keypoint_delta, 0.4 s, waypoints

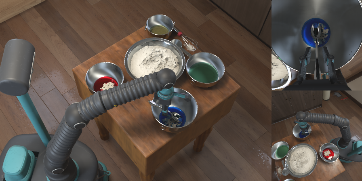R 119 1364 761, 5 100 -2, -19 -1 -98, 36. Camera 2252, -1 85 53, 100 1 0

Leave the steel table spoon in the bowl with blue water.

R486453503517498496517498496
